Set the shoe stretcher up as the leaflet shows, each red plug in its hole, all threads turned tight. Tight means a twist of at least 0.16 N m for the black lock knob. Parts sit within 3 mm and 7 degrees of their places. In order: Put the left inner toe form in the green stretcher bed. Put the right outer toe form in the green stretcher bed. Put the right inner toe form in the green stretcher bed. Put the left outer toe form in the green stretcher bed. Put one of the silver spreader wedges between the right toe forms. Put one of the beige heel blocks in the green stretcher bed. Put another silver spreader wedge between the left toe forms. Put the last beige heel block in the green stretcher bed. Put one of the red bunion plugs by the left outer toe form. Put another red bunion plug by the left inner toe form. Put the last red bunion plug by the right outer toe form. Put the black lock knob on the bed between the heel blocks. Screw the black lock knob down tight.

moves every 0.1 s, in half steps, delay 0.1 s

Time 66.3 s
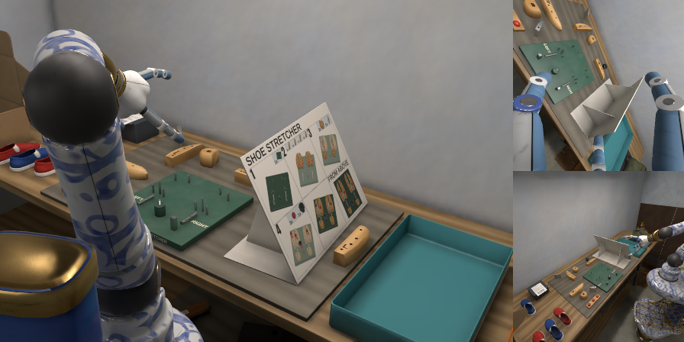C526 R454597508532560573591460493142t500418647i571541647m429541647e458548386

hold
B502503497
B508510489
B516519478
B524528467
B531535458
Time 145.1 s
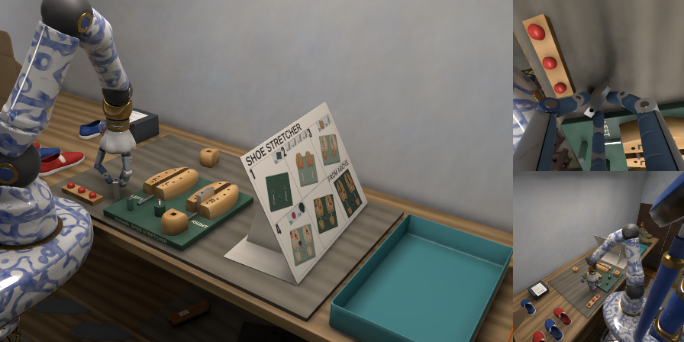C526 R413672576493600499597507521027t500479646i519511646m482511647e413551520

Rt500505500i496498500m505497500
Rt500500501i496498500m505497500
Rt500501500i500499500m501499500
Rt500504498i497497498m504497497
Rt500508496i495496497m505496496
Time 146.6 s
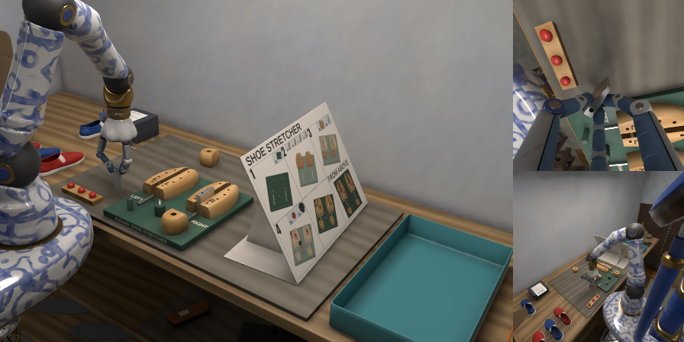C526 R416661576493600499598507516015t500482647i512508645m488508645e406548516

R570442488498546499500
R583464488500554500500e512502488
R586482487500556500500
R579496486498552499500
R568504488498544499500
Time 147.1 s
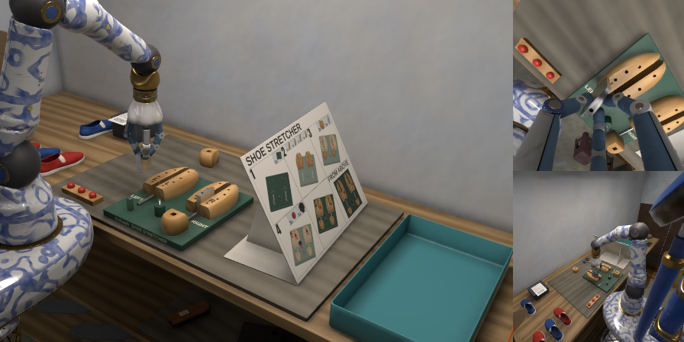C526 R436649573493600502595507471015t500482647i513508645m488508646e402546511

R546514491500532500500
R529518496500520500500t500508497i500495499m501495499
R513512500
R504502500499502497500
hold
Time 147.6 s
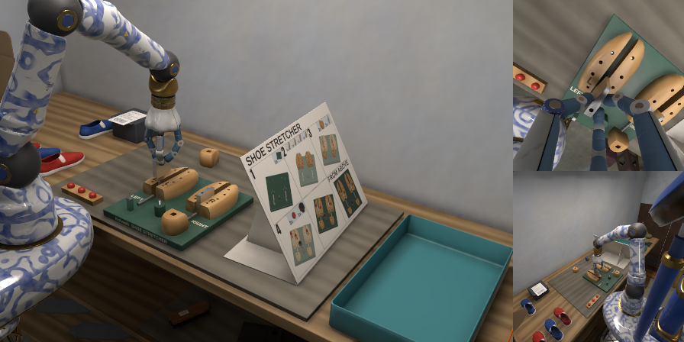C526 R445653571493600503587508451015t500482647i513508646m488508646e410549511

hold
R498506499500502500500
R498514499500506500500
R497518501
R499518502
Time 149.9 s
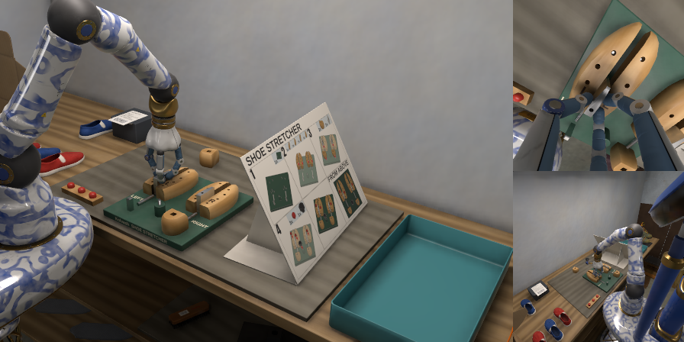C526 R445666571494600503586507449015t500482647i513508646m488508646e418553513

Rt500499500i501500500m499501500
Rt500499500i502501500m498501500
Rt500498500i503501500m497501500
Rt500497500i503501500m497501500
Rt500494499i507503500m492503500
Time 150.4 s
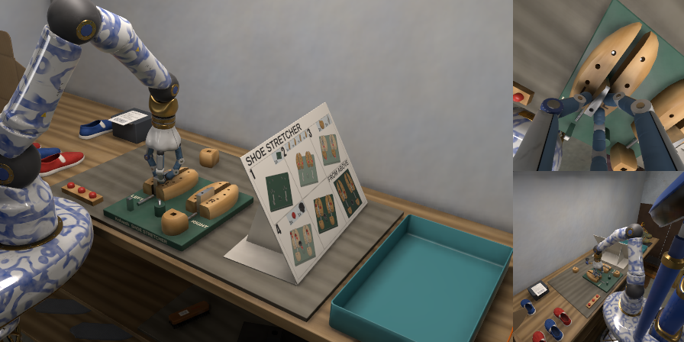C526 R445666571494600503586507449019t500480647i514509646m487509646e418553513

Rt500496500i506503501
hold
hold
R500498500
R500494500
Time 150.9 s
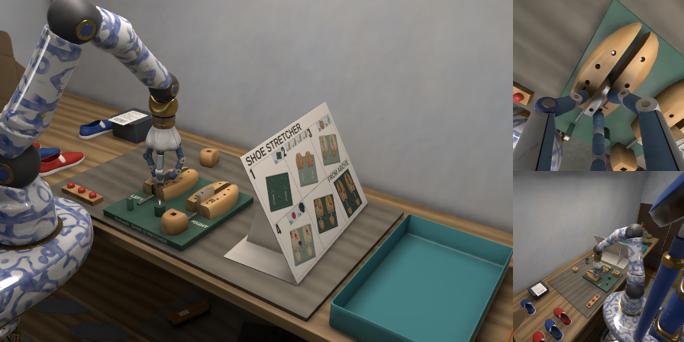C526 R445666571494600503586507449033t500475647i521512646m479512646e418553513

R498484499
R495468502t500500499
R481458513503496499500
R457456531507492499500
R430462546512486499500
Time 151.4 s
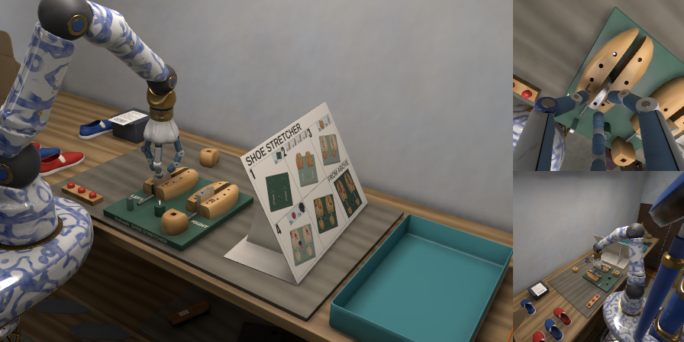C526 R443660573495600504586507450033t500475646i521512647m479512646e413551513

R411472558514482498500
R406482564517482497500e455486507
R403490565517482497500e465490508
R403494565517482497500e473494511
R402498567517482497500
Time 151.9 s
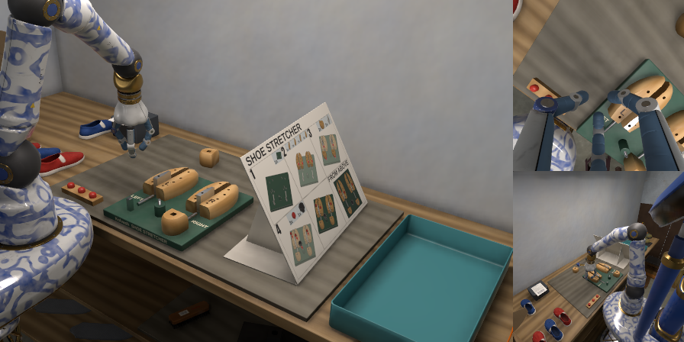C526 R420653588496599516593509464033t500475646i521512647m479512646e399546515

R401500566518482495500
R400500568518480495500
R400500568518480495500
R401502569518482495500
R406502564516482494500
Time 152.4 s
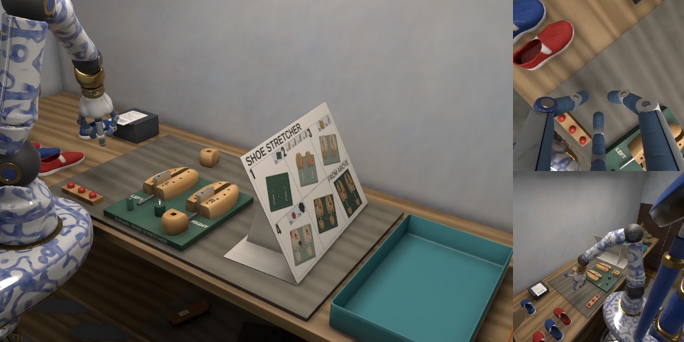C526 R394652606497595530598508482033t500475646i521512647m479512646e394546521

R416502558514484493500
R432502545513488495500e495508535
R452500532510492498500
R471500519505496498500
R488500507503498499500
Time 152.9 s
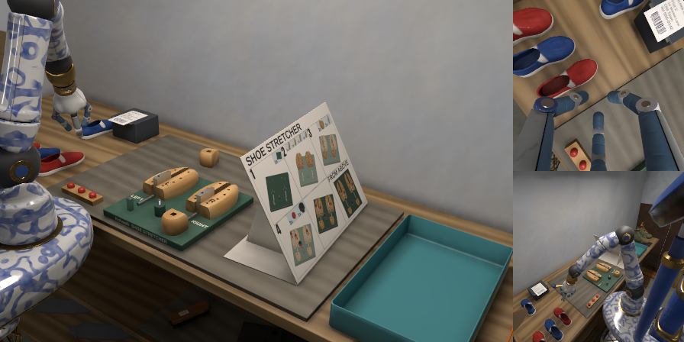C526 R373653620498592540600504496033t500475646i521512647m479512646e393548531

hold
hold
hold
B500498500
B500491500
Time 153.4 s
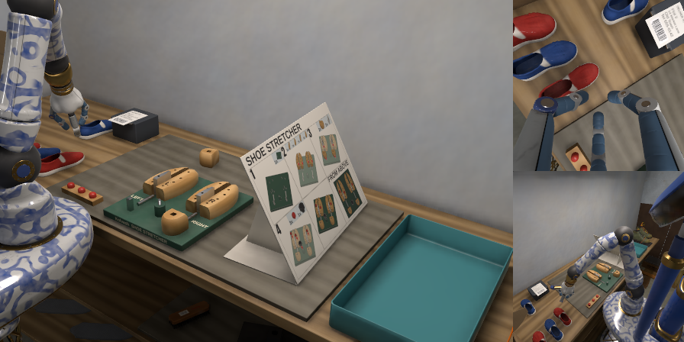C526 R372653621498591541600504496033t500475646i521512647m479512646e392548531

B500482501
B500472501
B500464501
B500457501
B501451502
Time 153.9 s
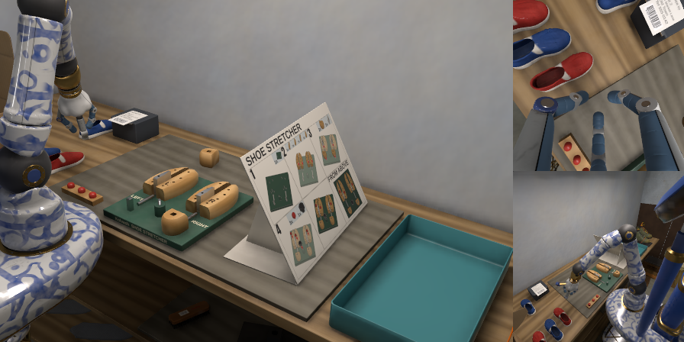C526 R381653614498591541600504497033t500475646i521512647m479512646e401548525

B501445502
B500443502
B500442502
B500442502
B500444502
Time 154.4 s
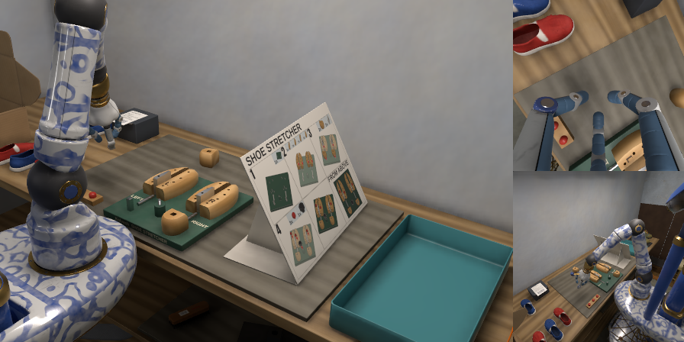C526 R404653598498591541600504497033t500475646i521512647m479512646e425548509

B500448502
B501453501
B501459501
B500467501
R497500501 B500476501
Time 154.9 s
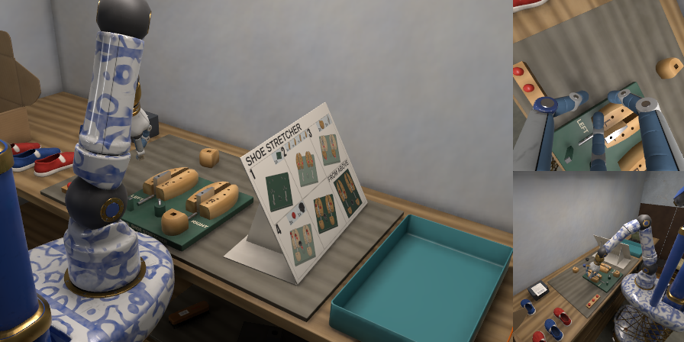C526 R426653583497591541600504498033t500475646i521512647m479512646e448548495

B500485501
hold
hold
hold
hold
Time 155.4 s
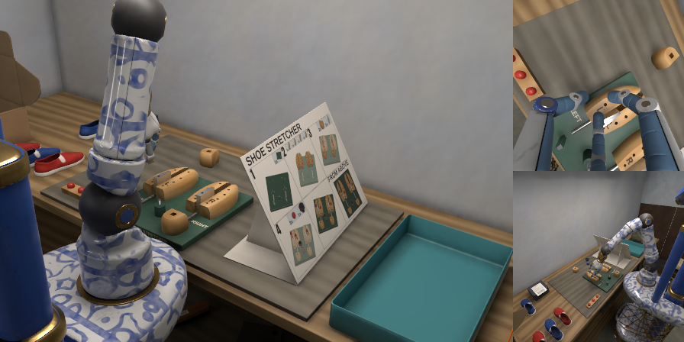C526 R432653579497591541600504498033t500475646i521512647m479512646e454548491

hold
hold
R501500503t500499500i502501500m498501500
R509500513499496497500t500494500i506504500m494504500
R520500527499490493500t500488500i511506500m489506500
R532500544501484489500t500484500i514508500m486508500
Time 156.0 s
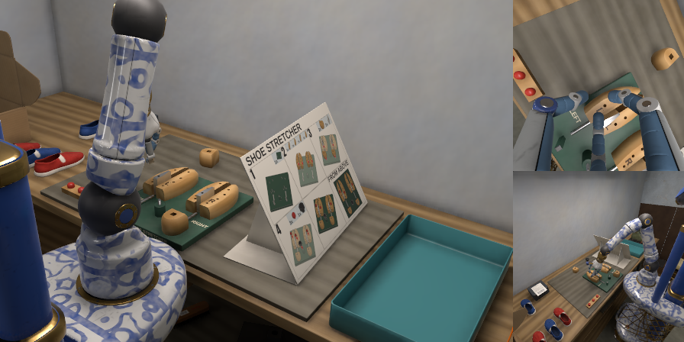C526 R432653581497591541600503499037t500473646i523513647m477513646e454548492

R543500558502478486500
R552500573504474482500i507504500
R561500582503470479500m497502500
R562502584503468479500e548544553
R562504584503470479500e546550553
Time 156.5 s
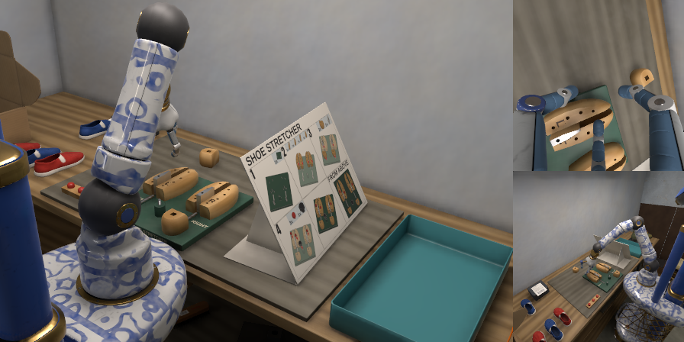C526 R445653597501591542597489520068t500457646i536521647m464521646e463555503

R562510584501470478500e540556556
R562514584496470480500
R558522583486470482500
R553532576478474485500
R542542562475478488500
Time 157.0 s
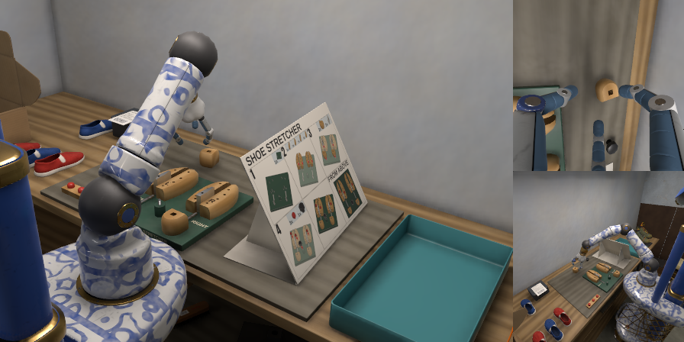C526 R461656620506592538584475548069t500457646i537521647m463521646e474573521

R530548545475484493500
R516546527483492494500
R506538511493496497500
R501522503
hold
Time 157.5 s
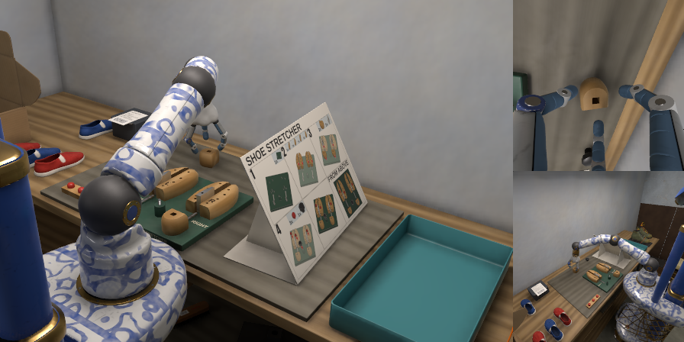C526 R468668630508597521576481562069t500457646i537521647m463521646e471594537

hold
hold
hold
hold
R501512498
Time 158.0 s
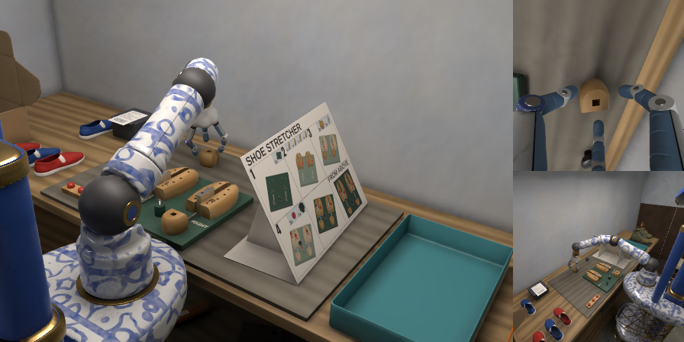C526 R468669630508597521576480562069t500457646i537521647m463521646e471594537

R501526498
R503532499
R501532498
R500526500e508514502
R500520500
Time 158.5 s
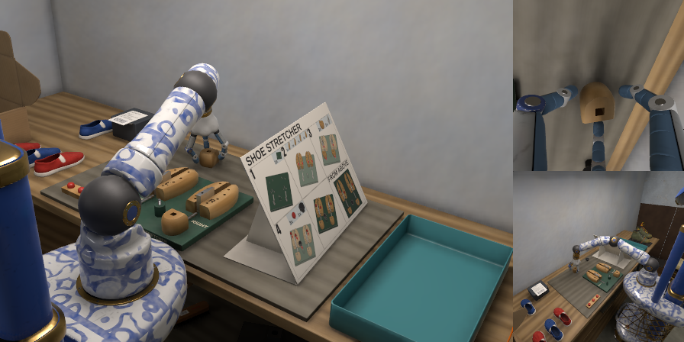C526 R469676630508597521576480562069t500457646i537521647m463521646e472596538

hold
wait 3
Rt500502500i497499500m502499500
Rt500505500i496498500m504498500
Ri496498500
Rt500504500i496497500m504498500
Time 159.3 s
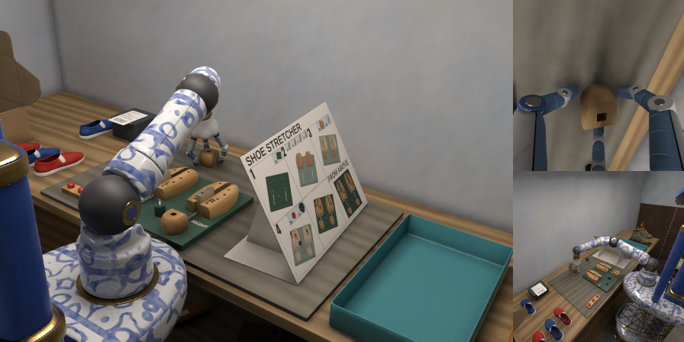C526 R469678630508597521576480562066t500459646i535520647m464521646e473598538

Rt500504500i496497500m504498500
Rt500504500i496497500m504498500
Rt500504500i495498500m504497500
Rt500504500i495498500m504497500
Rt500499500i498499500m504498500
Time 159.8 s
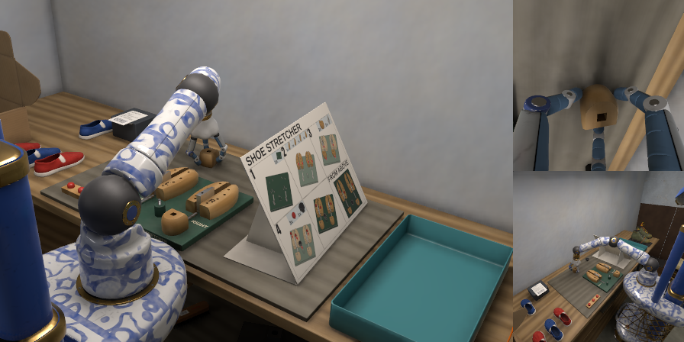C526 R469678630508597521576480562053t500465646i530517647m470518646e473598538

Rt500501500i498498499m502499500
Rt500505499i493496498m506497498
Rt500509498i489494496m509495497
Rt500510497i488493496m511494496
hold
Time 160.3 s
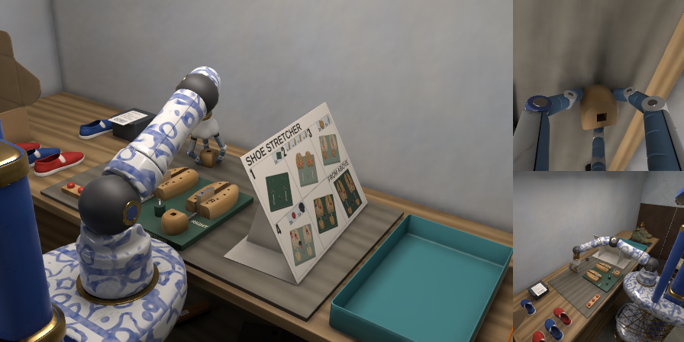C526 R469678630508597521576480562050t500466647i528516647m472516646e473598538

hold
R500482500t500508498
R499460497
R495436491500496500500
R490424480500492500500
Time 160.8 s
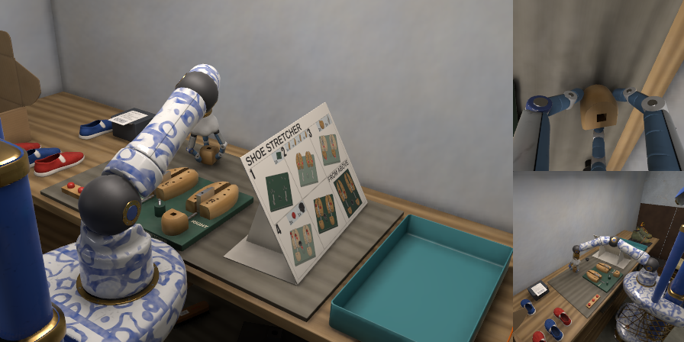C526 R469674630508597521576480562049t500467646i528516646m472516646e472596537

R480422458497482501500
R468430436496470500500
R461448422494464499500e523438442
R460464417494462499500
R459476414495460502500
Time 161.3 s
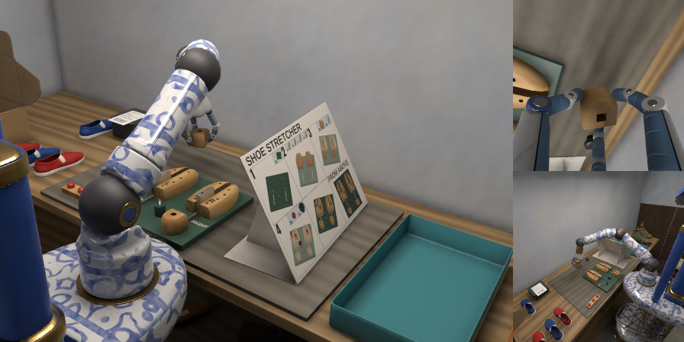C526 R462656617504598521561481577049t500467646i528516646m472516646e476579526

R455484413495458502500
R456492411495458502500e517462444
R457496413495460502500e518470447
R456498411496460503500e514472447
R453500412496458503500e512474446
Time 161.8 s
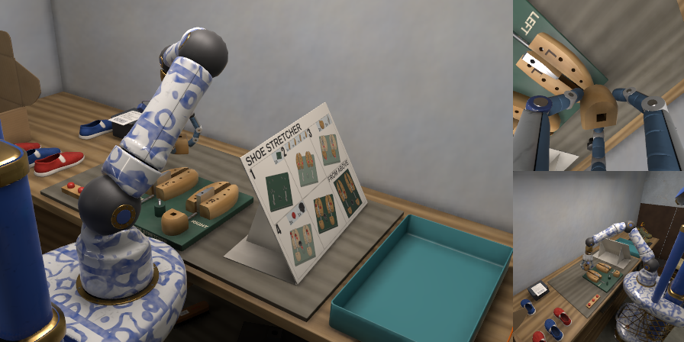C526 R451652594497598518529484594049t500467646i528516646m472516646e480567509

R455500413497458501500e511478448
R457500413498458504500
R456498411498458504500
R456498411500458504500
R455502413500458504500e521494455
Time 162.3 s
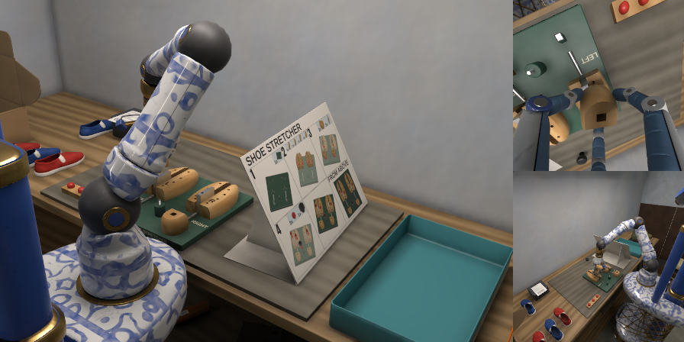C526 R439652570490598515491484598049t500467646i528516646m472516646e482560495

R458508416501460503500e526504464
R463520428501466503500
R469530439500472504500
R478534461500480504500
R491532482
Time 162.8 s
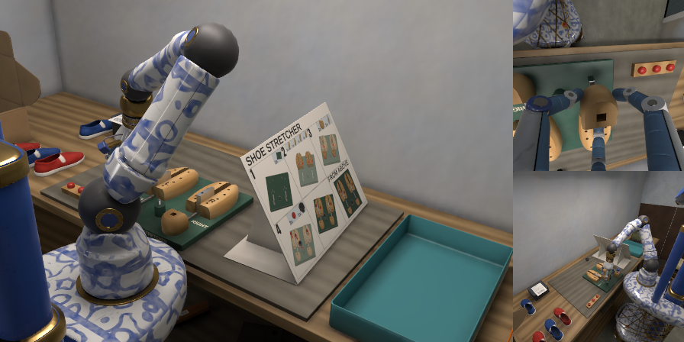C526 R428656549484598512460482590049t500467646i528516646m472516646e486560486

R496520494
R499506497500498500500m509493497
hold
hold
R501504503498500499500
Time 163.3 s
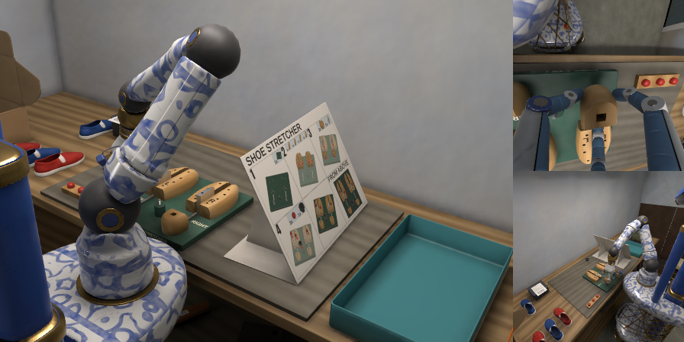C526 R427661546482598511456482588049t500467646i527516646m472516646e486560487

R500512504497498496500
R498516504
R499516502
R500512500
R500508500t500509497i491493497m510495497
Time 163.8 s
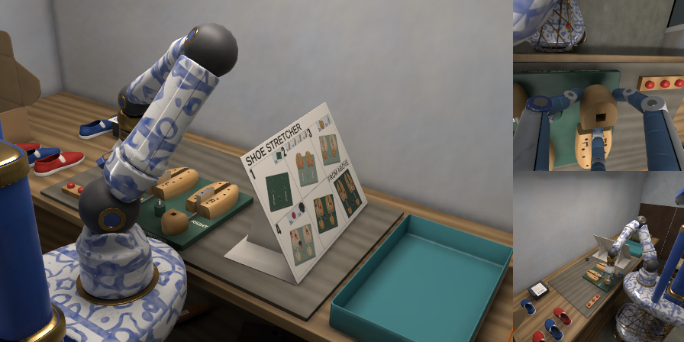C526 R427664547484598510455484588049t500466647i527516646m472515646e485560490

hold
hold
hold
R500510500
R500520500
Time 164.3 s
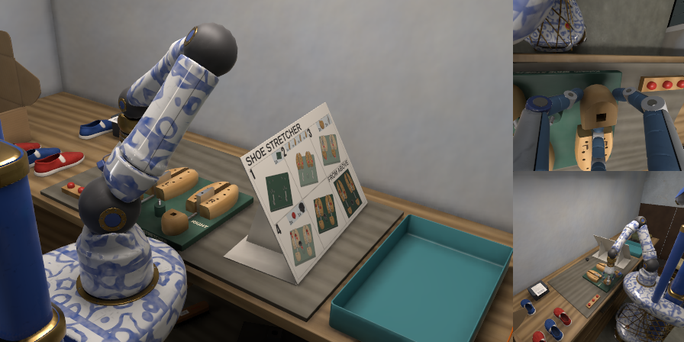C526 R427665547484598510455484588049t500467646i528515646m472516646e485561491

R500526500
R501526498
R500522500
R500514500
R501508498
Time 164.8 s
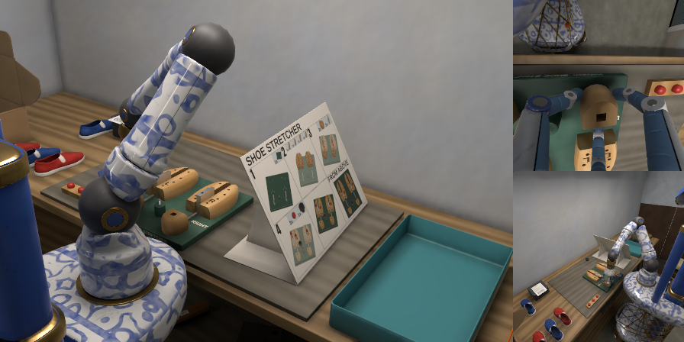C526 R427672547484598510455484588049t500467646i528515647m472516646e483561495

hold
hold
R502498501
Rt500507498i492496498m507495498
Rt500502499i497498499m502498499
Rt500499500i501500500m499500500
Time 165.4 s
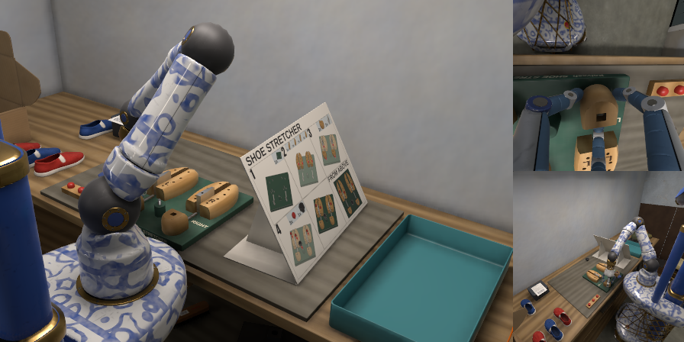C526 R427673547484598510455484588049t500467646i528516647m472516646e483561496

Rt500499500i501500500m499501500
Rt500498500i501501500m498501500
Rt500498500i502501500m498501500
Rt500495500i506503500m495503500
Rt500496500i505503500
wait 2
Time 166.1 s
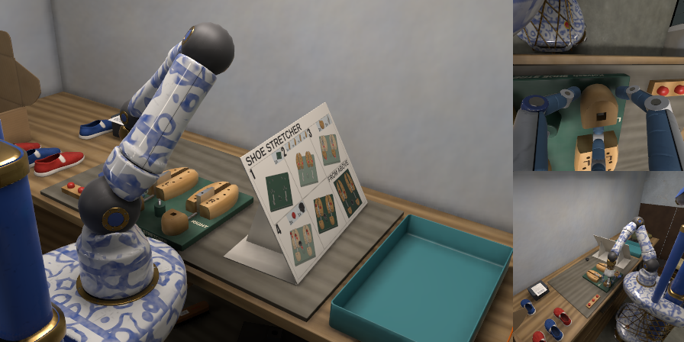C526 R427673547484598510455484588061t500461646i534519647m467519646e483561496

hold
R500496500
R500490500
R500476500
R501462503503500499500e507494477
R505444509506498496500e508490464
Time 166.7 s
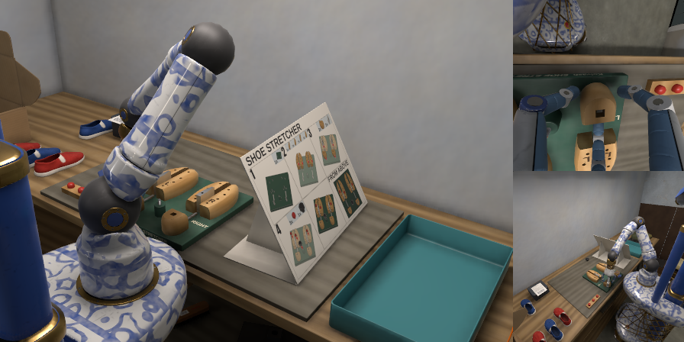C526 R427670547484598510455484588064t500460646i535520647m466520646e484561494

R510432516510494494500
R521434530521486488500
R531446543530482483500
R532470546531482481500
R529490542526484481500
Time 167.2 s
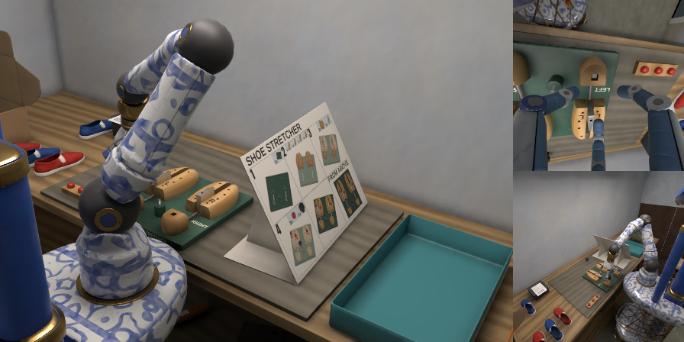C526 R431654554491597524446475580064t500460646i535520647m466520646e483557482

R522498533520488485500
R515500520514492489500
R506500510509496495500
hold
R502498501501500498500
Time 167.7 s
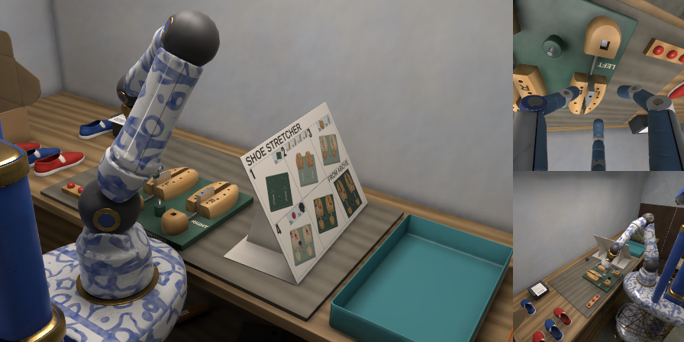C526 R437653562498592539435469569064t500460646i535520647m466520646e478553480

hold
R500500500500500500500
Rm499500500
Rt500494502i505503501m494503502
Rt500484504i517510503m483510504
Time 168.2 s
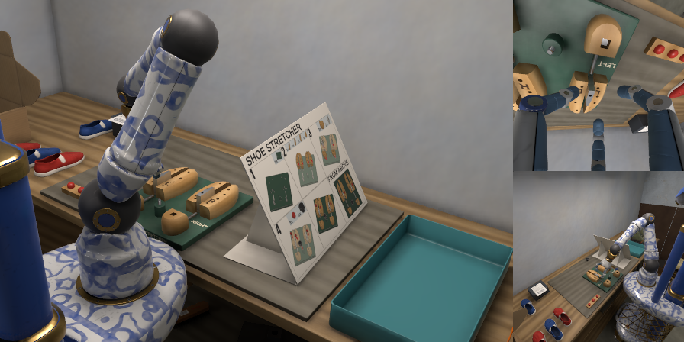C526 R437653562499592539435469569064t500460646i535520647m466520646e477553480

Rt500466502i527517502m473516502
Rt500467499i529517499m471517499
Rt500475496i521513496m478513496
Rt500488497m488507497
Ri505503498
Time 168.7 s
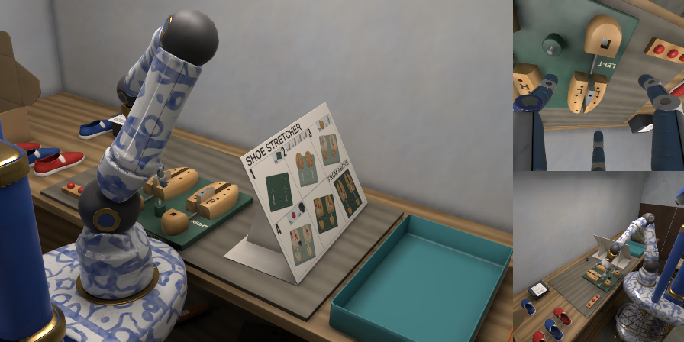C526 R437653562499592539435469569137t500423648i566538648m434538648e477553480

hold
hold
R481500502496500500500t500510500i495497500m504498500
R463500504493500501500t500513500i490494500m509495500
R438500510492498503500i490494500m510494500
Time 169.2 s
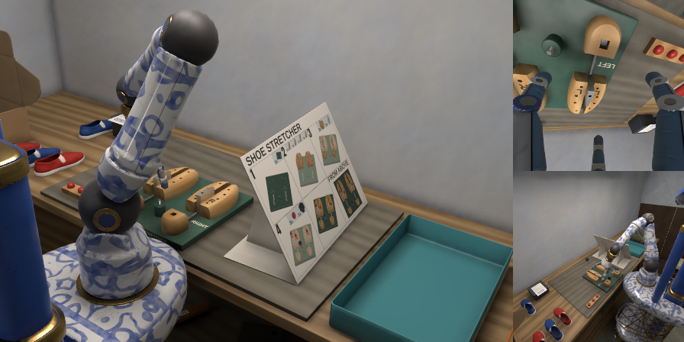C526 R435653562499592538435470570142t500420647i570541647m430541647e477553481

R417500512492498507500t500508500i490494500m509495500e478506556
R401506513489498508500t500506500i490494500m509495500e472512573
R396516515486498507500t500505500i490494500m509495500e467522593
R399530517475500502500t500505500i490494500m509495500e465542616
R415544515464500496500t500506500i490494500m509495500
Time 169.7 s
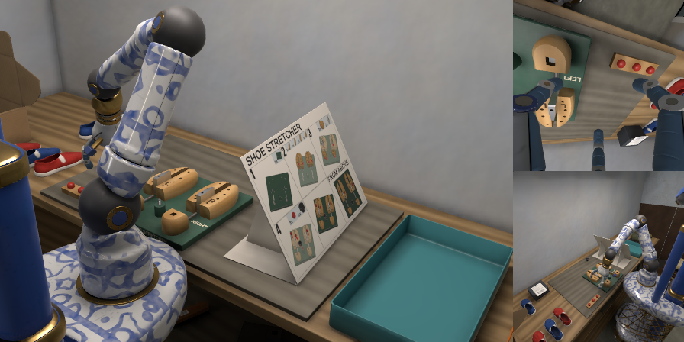C526 R413655565494595529435474572111t500435647i553531647m445532647e469555499

R438556510462498491500t500507500i490494500m509495500
R459560507468498492500t500508500i490494499m509495500
R479552503481500493500t500508500i490494495m510494499
R491540500493500497500t500508500i490494491m510494496
R496522498498500499500t500508499i489494487m510494491
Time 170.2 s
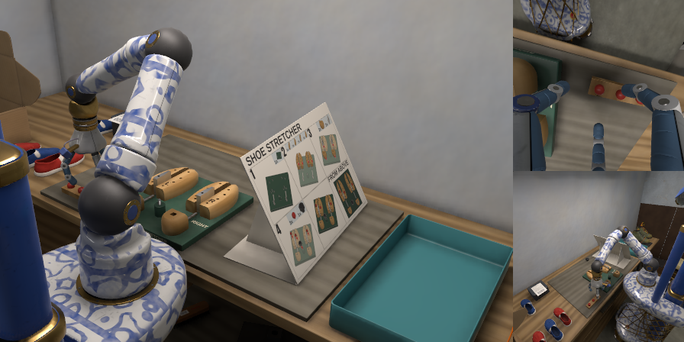C526 R398669567500600501435499576082t500446647i539522645m458524647e460571526

Rt500508499i490494491m510494488
Rt500511493i490494494m510494489
Rt500512490i491495498m510494494
Rt500513487i495497499m509495497
Rt500511492i496498500m505497499
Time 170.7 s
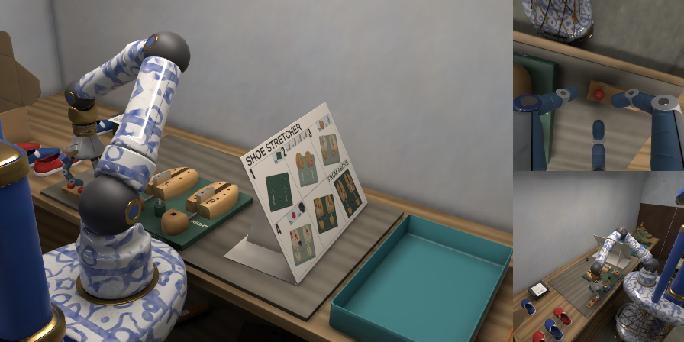C526 R398672567500600500435500576047t500461641i523513633m474515633e459573528

Rt500509496m504498500
Rt500506499
Rt500505500m502499500
Rt500504500
Rt500503500
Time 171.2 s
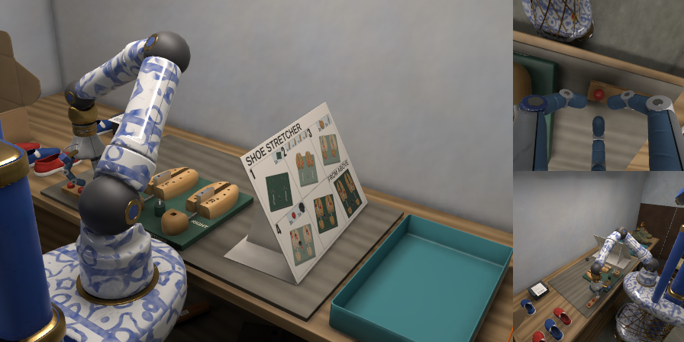C526 R398671567500600500435500576031t500475633i519511633m480511633e459573527

hold
hold
R500514500
R500528500
R500534500
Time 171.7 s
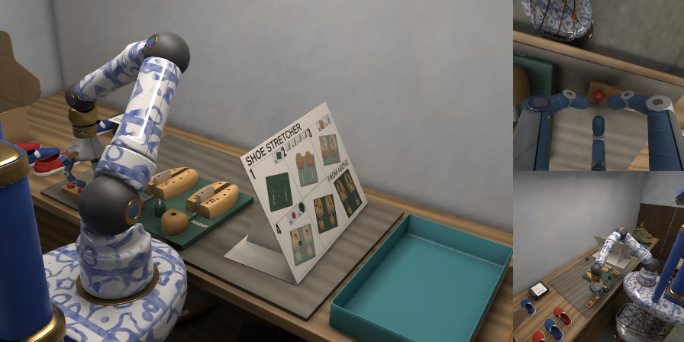C526 R398674567500600500435500576029t500477633i519511633m481511633e459573528

R498532499e501518516
R500526500
R500520500
hold
hold
